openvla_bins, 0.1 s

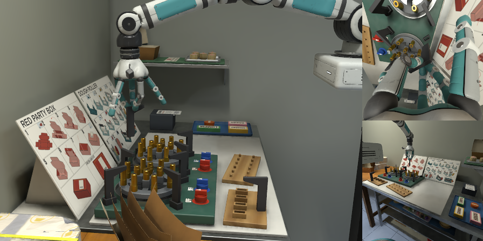R -150 -45 1333, 2 96 27, -66 -19 73, 6, tips 0 -11 146, 96 -31 142, 6 9 146, -6 9 146, -96 -31 142. Base. Camera 525, 2 -97 -24

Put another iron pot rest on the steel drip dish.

127 140 131 128 129 129 0 128 128 128 128 128 128 128 128 128 128 128 128 128 128 128 128 128 128
